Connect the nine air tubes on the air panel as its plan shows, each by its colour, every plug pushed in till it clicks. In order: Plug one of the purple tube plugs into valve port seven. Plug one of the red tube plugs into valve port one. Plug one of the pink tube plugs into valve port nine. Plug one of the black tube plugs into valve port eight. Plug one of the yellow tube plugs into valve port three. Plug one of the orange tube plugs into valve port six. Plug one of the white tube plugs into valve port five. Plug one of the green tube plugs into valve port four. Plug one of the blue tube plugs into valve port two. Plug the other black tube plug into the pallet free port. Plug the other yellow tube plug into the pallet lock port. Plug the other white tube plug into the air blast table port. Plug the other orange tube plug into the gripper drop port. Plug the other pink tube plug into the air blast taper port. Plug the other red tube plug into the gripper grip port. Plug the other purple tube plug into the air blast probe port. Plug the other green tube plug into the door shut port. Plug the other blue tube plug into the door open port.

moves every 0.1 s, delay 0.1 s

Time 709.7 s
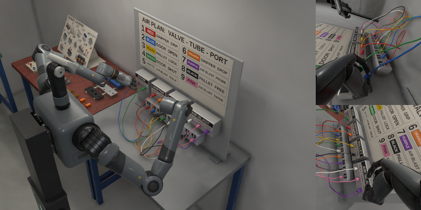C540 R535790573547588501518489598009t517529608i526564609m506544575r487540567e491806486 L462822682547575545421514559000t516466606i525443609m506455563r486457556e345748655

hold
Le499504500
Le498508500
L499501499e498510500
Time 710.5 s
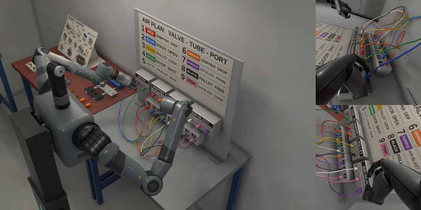C540 R535790573547588501517489598009t517529608i526564609m506544575r487540567e491806486 L462821682547575546420514559000t516466606i525443609m506455563r486457556e343754655

Le497514499
Le498513499
Re499500500 L499502499499501501500e497515499
Le498517499
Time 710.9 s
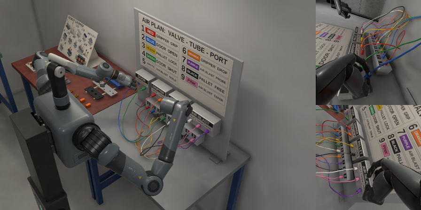C540 R535790573547588501518489598009t517529608i526564609m506544575r487540567e491806487 L462821682548575546420515559000t516466606i525443609m506455563r486457556e342758654

Le496519497
L501500500500500500500e495521496
Le497523496
Le498526495
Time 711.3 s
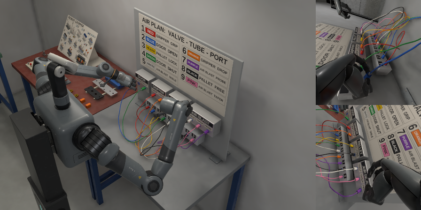C540 R535790573547588501518489598009t517529608i526564609m506544575r487540567e491806487 L462822682548575545421514559000t516466606i525443609m506455563r486457556e340766653

Le498529493
L500500499e499533491
Le501536489
L500500500e502525492
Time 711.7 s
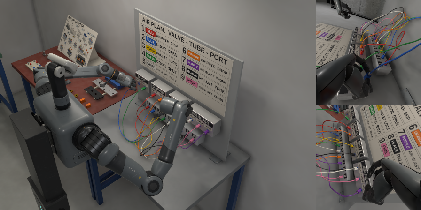C540 R535790573547588501518489598009t517529608i526564609m506544575r487540567e491806487 L462821682548575545421515559000t516466606i525443609m506455563r486457556e339779650

L500500501e501509497
Le501501500
hold
Lt506487494i499513492
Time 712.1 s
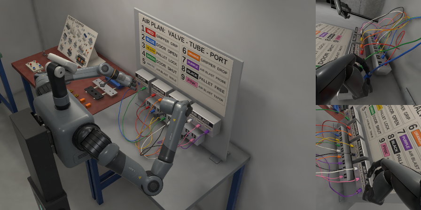C540 R535790573547588501518489598009t517529608i526564609m506544575r487540567e491806487 L462821682548576545421515559000t516466606i525443609m506455563r486457556e340786648

hold
Lt505488495
L503500502501499500500i499512493
L507499505501498500500
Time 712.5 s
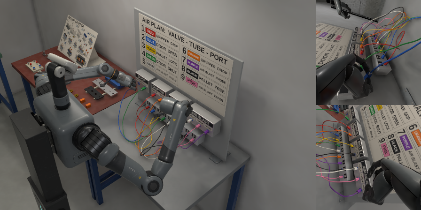C540 R535790573547588501518489598009t517529608i526564609m506544575r487540567e491806487 L462821682548575545421514559000t517466607i525443608m506455563r486457556e340786648

L509499507501497499500
L510500508502497499500t504489495i499511493
L508500507502498499500
L506499505i499511494
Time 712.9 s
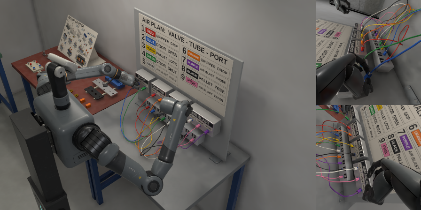C540 R535790573547588501518489598009t517529608i526564609m506544575r487540567e491806487 L466821686546574549418514556001t517466607i525443608m506455563r486457556e343786649

L503499503501500498500
L502498501503501497500
L501497500504502497500
L501496500504503495500
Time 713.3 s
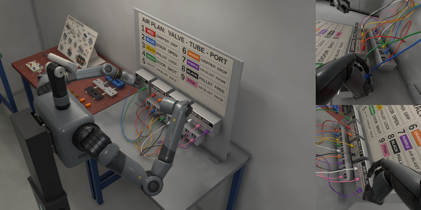C540 R535790573547588501518489598009t517529608i526564609m506544575r487540567e491806487 L468821687549571551419515557000t518466607i525444609m506455563r486457556e344787649

L501496500507503492500
L501495501511503489500
L502495502509503491500
L502495503505501494500
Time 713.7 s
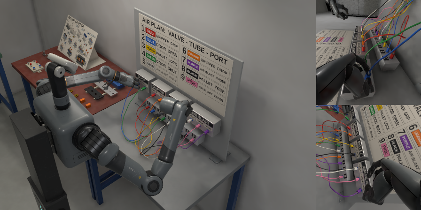C540 R535790573547588501517490598009t517529608i526564609m506544575r487540567e491806487 L467820687559559555424517563001t518467607i525443609m506455563r486457556e342794645

hold
hold
hold
L502495503501500499500t501489496
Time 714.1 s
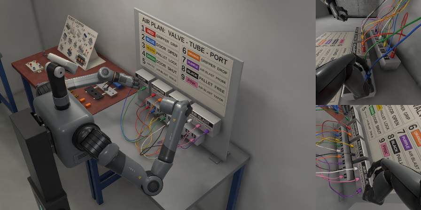C540 R535790573547588501518489598009t517529608i526564609m506544575r487540567e491806487 L468820687561556556425518564001t519467607i525443609m506455563r486457556e342798642

L502494503502500498500t502484492i499516489m500500501
L501493503502500497500t503481491i499517488
L502492503502500497500t503480490i499518487
L503493504502500497500
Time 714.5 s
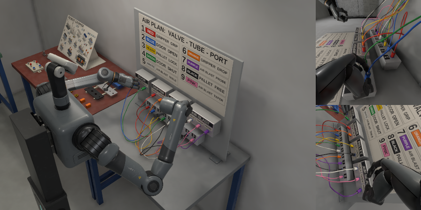C540 R535790573547588501518489598009t517529608i526564609m506544575r487540567e491806487 L467820687562554557425518564001t518467607i525443609m506455564r486457556e342799641

L505493505502500497500m500500499
L508493507502500498500
L509492509
L509492509
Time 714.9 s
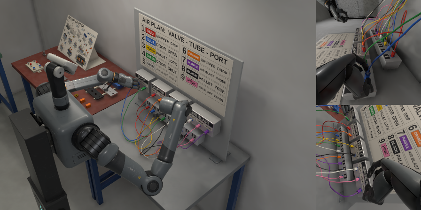C540 R534790573547588501517489598009t517529608i526564609m506544575r487540567e491806487 L468820687563552557426518565001t518466607i525443609m506455563r486457556e343801640

L508492508
R503502500 L508492507
hold
hold
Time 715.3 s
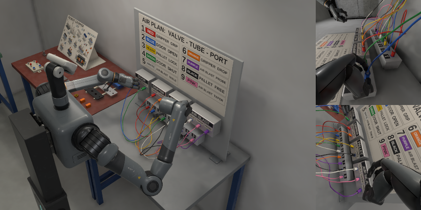C540 R534790573547588501517489598009t517529608i526564609m506544575r487540567e491806487 L468820687563552558426518565001t518467606i525443608m506455563r486457556e343801640

L505491505
L503490503
L502490502
R501501501 L501490502
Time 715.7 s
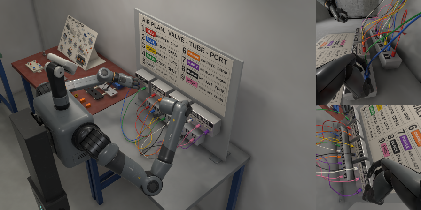C540 R535790573547588501518489598009t517529608i526564609m506544575r487540567e491806486 L468819687563552558426518565001t518466607i525443608m506455563r486457556e342801640

L502491503
hold
L504495504t504483491i499516490
R501500501
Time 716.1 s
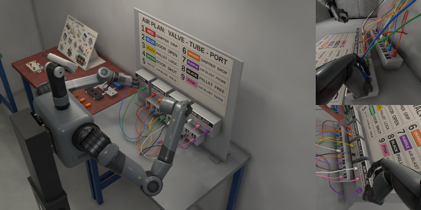C540 R535790573547588501518489598009t517529608i526564609m506544575r487540567e491806486 L467818687563552558426518565000t517465606i525445608m506455562r486457556e342800641

L505496504
L506496504t504482491i499515489
R501501500 L507496505
L507496506
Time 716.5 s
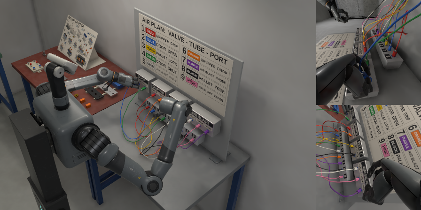C540 R534790573547588501518489598009t517529608i526564609m506544575r487540567e491806487 L467818687563552558426518565000t517465607i525446608m506455562r486457556e342800641

L507496507
hold
L508496507
hold
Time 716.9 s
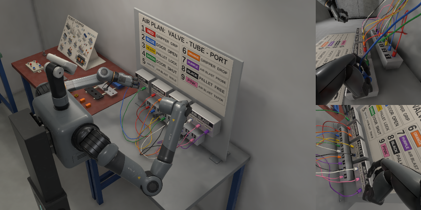C540 R534790573547588501517489598009t517529608i526564609m506544575r487540567e491806487 L467818687563552558426518565000t516465607i525446608m506454562r486457556e342800641

hold
hold
hold
hold
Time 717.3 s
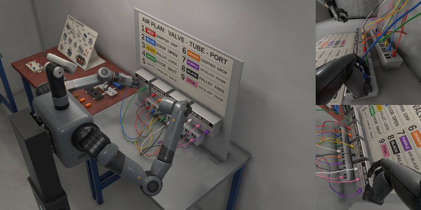C540 R534790573547588501517489598009t517529608i526564609m506544575r487540567e491806487 L468819687563552558426518565000t516465607i525446608m506454562r486457556e343801641

hold
hold
L507495506
hold
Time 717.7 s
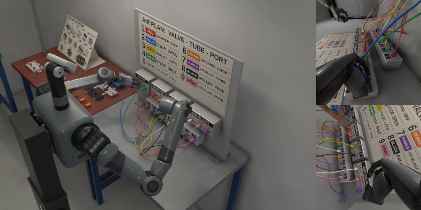C540 R534790573547588501517489598009t517529608i526564609m506544575r487540567e491806487 L468819687563552558426518565000t516465607i525446608m506454562r486457556e343801641

hold
L507496506
L506497505
L506498505
L505499504
L505501504
L504502503
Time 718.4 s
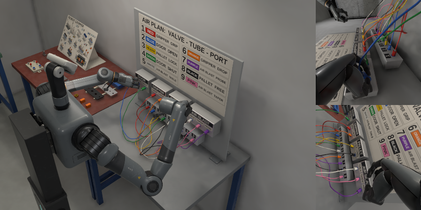C540 R534790573547588501518489598009t517529608i526564609m506544575r487540567e491806486 L468819687564551558426518565000t516465607i525446608m506454562r486457556e343801640

L504502502
L504502501
L504502501
L504502500
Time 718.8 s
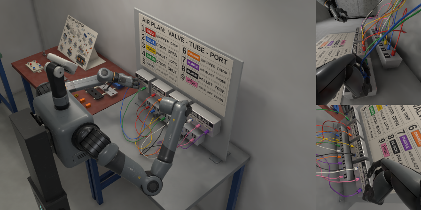C540 R534790573547588501518489598009t517529608i526564609m506544575r487540567e491806486 L468820688564551558426518565000t516464606i524448607m506455562r486457556e343802640

L504501500
hold
hold
hold
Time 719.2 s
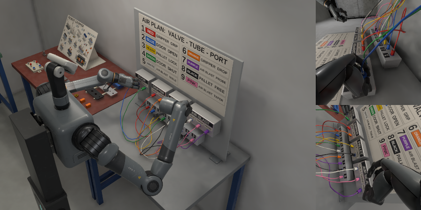C540 R534790573547588501518489598009t517529608i526564609m506544575r487540567e491806487 L468820688563551558426518565000t515463606i524448606m506455562r486457556e343802640

hold
hold
hold
L503500500
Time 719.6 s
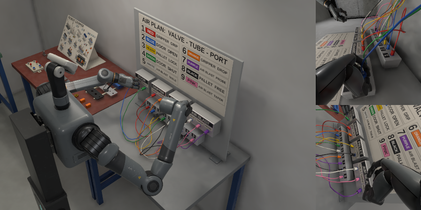C540 R534790573547588501518489598009t517529608i526564609m506544575r487540567e491806487 L468821688563551558426518565000t516463606i524449606m506455562r486457556e343802640

hold
L503501501
L503501501
L504500502t504483492i499514492
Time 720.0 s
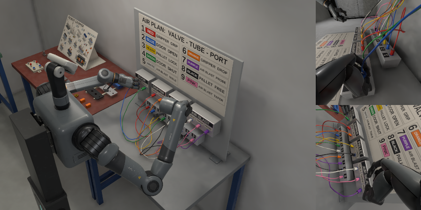C540 R534790573547588501518489598009t517529608i526564609m506544575r487540567e491806487 L468821689563551558426518565000t517462606i524450606m506455562r486457556e343802640

L504499502
L504498502i499513491
L505498503t504484492i499514490
hold
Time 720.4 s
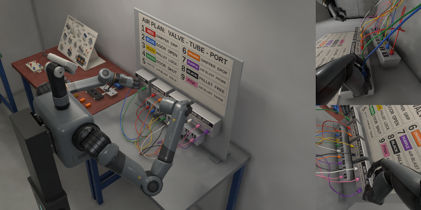C540 R534790573547588501518489598009t517529608i526564609m506544575r487540567e491806486 L469822689563551558426518565000t517460605i524451607m506455563r486457556e344803640

hold
Lt504482491i499514489
hold
Li499515489
hold
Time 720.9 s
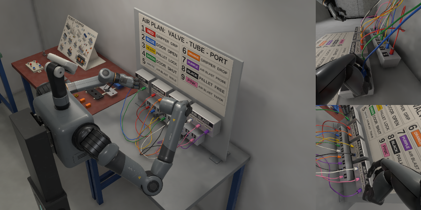C540 R534790573547588501518489598009t517529608i526564609m506544575r487540567e491806487 L469822689563551558426518565000t517460606i524451607m506455563r486457556e345803640

hold
L503498500t503486492i499511491m500500502r500500501
L502498500t502496498i500500497m500501503r500501505
L502498499t501505501i501491501m500501510r500504507
Lt501507501i501489501m500501510r500502507
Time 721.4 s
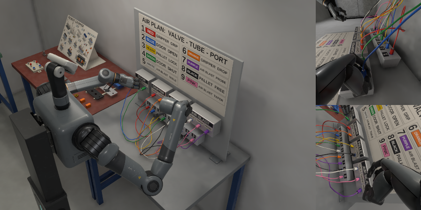C540 R534790573547588501517489598009t517529608i526564609m506544575r487540567e491806487 L469822689563551558426518565000t517460606i524451608m506455564r487458558e345803640

L502498498t500506501i501490501m500500510r500500506
L502498498i501493501m500499508
L503497497r500500502
Li500497500m500499506
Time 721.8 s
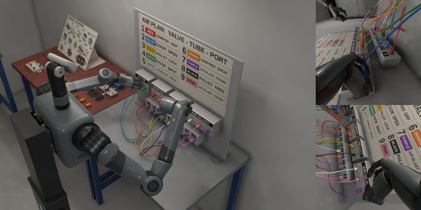C540 R534790573547588501517490598009t517529608i526564609m506544575r487540567e491806487 L468821690563551558426518565001t517466607i525441609m506457573r487460566e344803640

hold
hold
Li500498499
Lm500498504
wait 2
L504498496501500499500m500497504
L503497496502500497500i500499498
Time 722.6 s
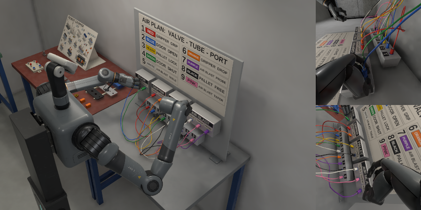C540 R534790574547588501517490598009t517529608i526564609m506544575r487540567e491806487 L468821690563551558426518565002t517467607i525440610m506457575r487460567e344803640

L503497495503500496500
L503496494504500496500
L503494493504500496500i500500498
L502492493504500496500
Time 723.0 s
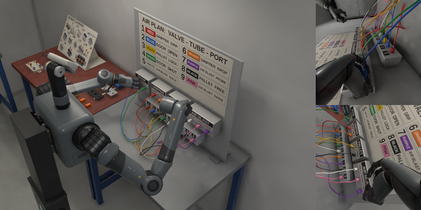C540 R534790574547588501518490598009t517529608i526564609m506544575r487540567e491806487 L468821690566546560427519565002t517467607i525439609m506456575r487460567e344806637

L501491494504500496500i500502498
L499496497503500497500i500499500m500501498
R499500501 L498498500t501494497i500503499m500501496r500500498
R500500502 Lt502490495i500507497r500500497
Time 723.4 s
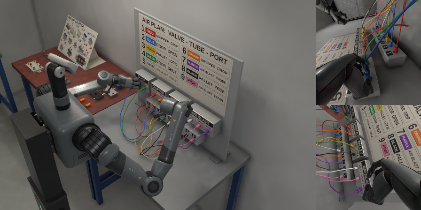C540 R535790572547588501518489598009t517529608i526564609m506544575r487540567e491806486 L469818688568539562428520567005t517468608i525439608m506455578r487460567e344809634

R500500501 Lt501493497i500505498m500501497r500500497
L500500499t501496498i500503499m500500497r500500497
Lm500500497r500500497
Lm500500497r500500497
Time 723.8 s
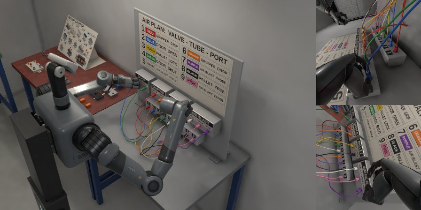C540 R535790573547588501518489598009t517529608i526564609m506544575r487540567e491806487 L468818688568539562428520567002t517466607i525440608m506455573r487460563e344810633

L500500500t501495498i500504499m500500497r500500497
R500500499 L501500499t501492497i499507497m500500497r500500497
Lm500500497
Lt502491497m500500497r500499498
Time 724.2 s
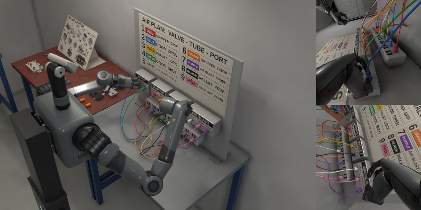C540 R535790573547588501518489598009t517529608i526564609m506544575r487540567e491806487 L468818688568539562428520567002t517466607i525440608m506455569r487460560e344810633

L500499500t502491496m500500497
L501499502m500500497
L503499503m500500497r500499499
L504499505t501490495i499508496
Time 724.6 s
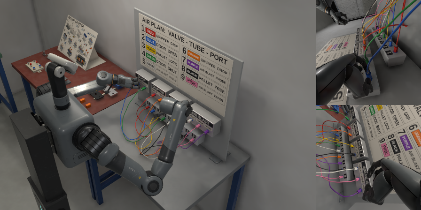C540 R535790573547588501517489598009t517529608i526564609m506544575r487540567e491806487 L468818688568539562428520567002t517466608i525440608m506455566r487459558e344809633

L505499506t502488494i499510495r500499499
Lt502486493i499512494r500499499
L503500504t503485493i499513493
Lt503484492i499515491
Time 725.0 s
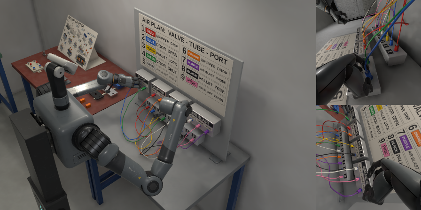C540 R534790573547588501517489598009t517529608i526564609m506544575r487540567e491806487 L469818689568539562428520567001t517465607i525440608m506455564r486458557e345809634

Lt503482491i499517490
hold
L502500503t501490495i499510495
L501500502t500499500i500501500
Lt500501500i500499500
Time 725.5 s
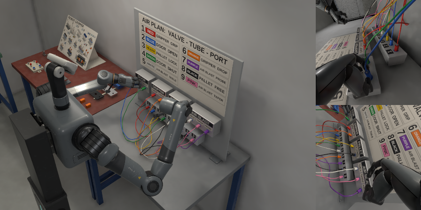C540 R534790573547588501518489598009t517529608i526564609m506544575r487540567e491806487 L469818689568539562428520567001t517465607i525440608m506455564r486457556e345809634

L501500502t500502500i500498500
L498500500499500501500t500502500i500497500
L494500495498500503500t500502500
L490501492497500504500t500502500
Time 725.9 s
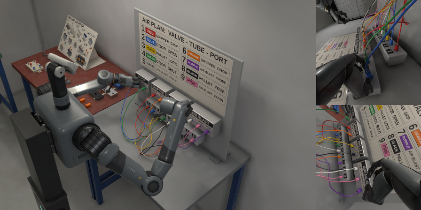C540 R535790573547588501518490598009t517529608i526564609m506544575r487540567e491806486 L469818690568539562428520567004t517467607i525438608m506455564r486457556e345809635

L489501491496499505500t500503500m500501505r500502504e486488504
L489501491495499505500i500499501m500500506r500503506
L489501491495500505500t500502501m500500506r500502508
L492501493497500504500m500500506
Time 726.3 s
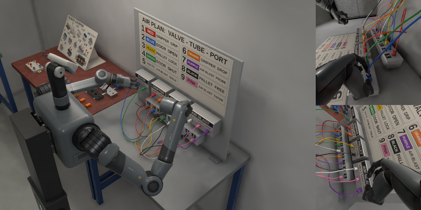C540 R535790573547588501518489598009t517529608i526564609m506544575r487540567e491807487 L465818686565547560426519565007t517470607i525437608m506456568r487459560e339804636

L496500497r500500504
Lt500501500m500500503
Lm500500502
hold
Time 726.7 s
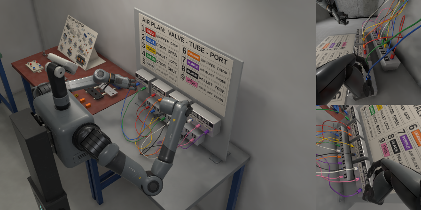C540 R535790573547588501518489598009t517529608i526564609m506544575r487540567e491807487 L462819684563551559425518564009t517471607i525436609m506456574r487460566e336800638

hold
Lt500498500i500502500r500500501
L500500499t500495500i499505500
hold
Li499505500
Lt500498500
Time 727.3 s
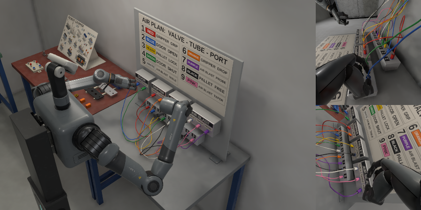C540 R535790573547588501518489598009t517529608i526564609m506544575r487540567e491806487 L462819684563551559425518564003t517468607i525440609m506456575r487460567e336800637

Lt500498500
Lt500497500
Lt501498499i500504499m500500499r500500499
Lt501494497i499508496m500500497r500500497
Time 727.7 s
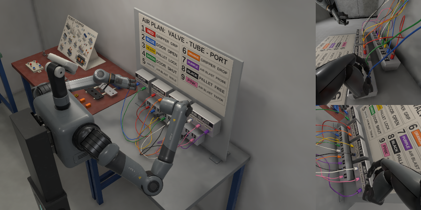C540 R535790573547588501518489598009t517529608i526564609m506544575r487540567e491806487 L462819684563551559425518564000t517465608i525443609m506456575r487460567e336800637

Lt501492496i499510495
L500500500t499500501i500498501m500500501r500500501
Lt499502502i500495502
Li500495502
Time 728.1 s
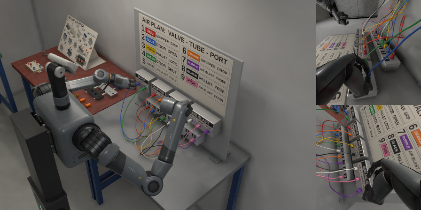C540 R535790573547588501518489598009t517529608i526564609m506544575r487540567e491806487 L463819684563551559425518564000t518462606i524447608m506456573r487460565e336800638

L503500502i500496501m500500501
L506500504
L508500507
L509501509i500497503
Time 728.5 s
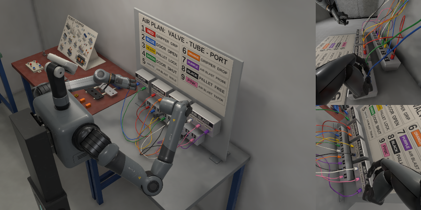C540 R534790573547588501517489598009t517529608i526564609m506544575r487540567e491806487 L463819684563551559426518564000t517464608i525444607m506456575r487460567e337800638

L510502511t500499499i500495504
L511502513t501496498i500498503m500500499r500500499
L509503511t501495498i500499502m500500497r500500498
L507501507i500503499r500500497
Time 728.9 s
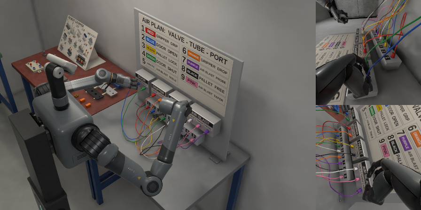C540 R534790573547588501517489598009t517529608i526564609m506544575r487540567e491806487 L465819686563551559426518564000t518462605i525442608m506456575r487460566e340801639

R503501501 L507501506500500500500t499497500i500503499m500500497r500500497
Lt499496500i499504499m500500497
Lr500499498
Lt500495500i500504499m500500498
